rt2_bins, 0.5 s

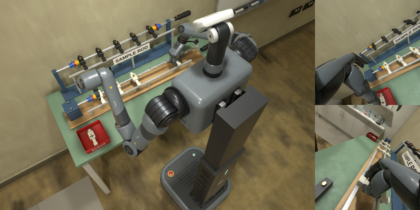R 514 -248 94, -13 1 -99, 8 100 0, 13, tips 17 30 123, 25 61 125, 6 57 125, -14 43 57. L 469 335 372, 0 0 -100, -100 0 0, 96, tips 17 13 122, 29 -106 123, 6 -107 125, -18 -107 121. Base. Camera -323 515 1390, 44 -30 -85, -63 -78 -4

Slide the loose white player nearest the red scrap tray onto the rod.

0 137 191 128 128 128 128 255 128 128 128 128 128 128 128 128 128 128 128 128 128 128 128 128 128 128 0 128 128 128 128 128 128 128 128 128 128 128 128 128 128 128
